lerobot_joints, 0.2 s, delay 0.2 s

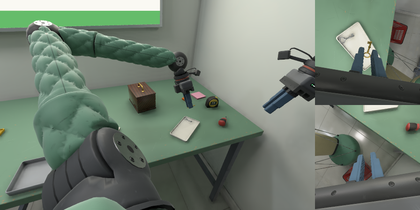R joints 101 11 -84 98 -57 80 -39, 580 250 244, -36 28 -89, 78 62 -12, 15. L joints 36 111 -41 128 121 -61 0, 491 517 125, 15 -39 -91, -31 -89 33, 16. Torso joints 535. Camera 100 86 494, 38 75 -55, 89 -46 0
{"right_j1.pos": 100.7, "right_j2.pos": 10.8, "right_j3.pos": -83.6, "right_j4.pos": 98.1, "right_j5.pos": -56.5, "right_j6.pos": 80.4, "right_j7.pos": -39.1, "right_grip.pos": 14, "left_j1.pos": 36.3, "left_j2.pos": 111.2, "left_j3.pos": -40.9, "left_j4.pos": 128.3, "left_j5.pos": 121.4, "left_j6.pos": -60.9, "left_j7.pos": -0.3, "left_grip.pos": 15, "t1.pos": 534.7}

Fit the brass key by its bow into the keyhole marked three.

{"right_j1.pos": 99.9, "right_j2.pos": 8.4, "right_j3.pos": -84.8, "right_j4.pos": 97.4, "right_j5.pos": -54.5, "right_j6.pos": 70.2, "right_j7.pos": -23.9, "right_grip.pos": 14, "left_j1.pos": 38.0, "left_j2.pos": 113.8, "left_j3.pos": -43.2, "left_j4.pos": 127.4, "left_j5.pos": 128.0, "left_j6.pos": -54.9, "left_j7.pos": 10.0, "left_grip.pos": 12, "t1.pos": 534.7}
